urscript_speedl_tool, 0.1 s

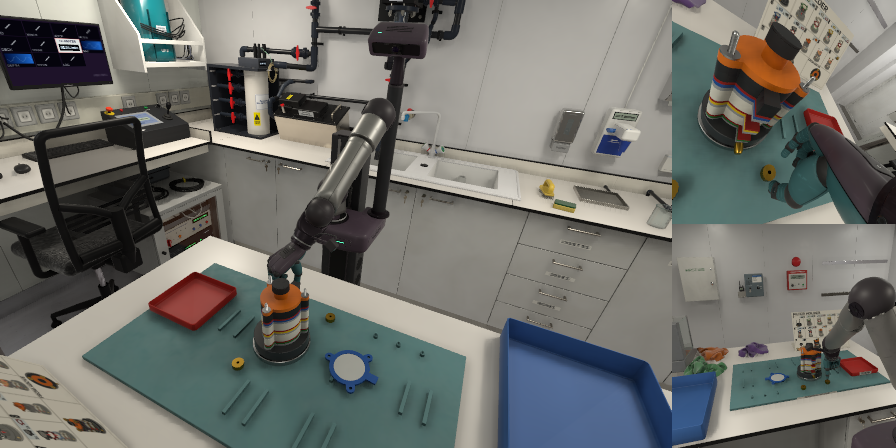R -103 592 695, 0 100 0, -82 0 -58, 23, tips 15 20 125, 15 73 126, 7 43 74, -10 40 66, -21 39 59. Base. Camera 661, 3 47 88, 100 -6 0

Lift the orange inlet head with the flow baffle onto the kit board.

speedl(in_tool([0.001, -0.001, -0.019, 0.00, 0.00, 0.00]), a=5)
rq_move(192)
set_thumb([0.000, 0.000, 0.000])
set_index([0.000, 0.000, 0.000])
set_middle([0.000, 0.000, 0.000])
set_ring([0.000, 0.000, 0.000])
set_little([0.000, 0.000, 0.000])
set_base([0.000, 0.000, 0.00])
